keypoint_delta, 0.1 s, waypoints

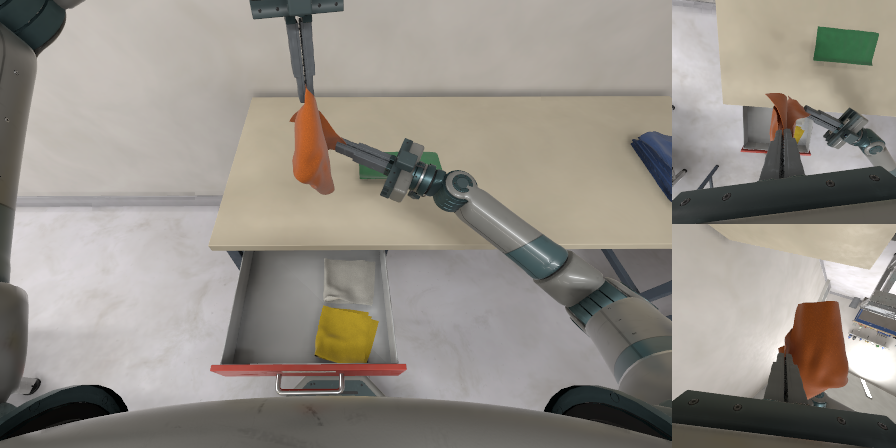R 14 405 490, -91 -14 39, -41 19 -89, 2. L -54 274 475, 3 99 -11, 97 0 23, 3. Base. Head 0 55. Camera 1509, 0 82 57, 100 0 0

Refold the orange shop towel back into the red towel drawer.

R514469507489541483496536489 L490508509514498489508498480 B500500500 E498499
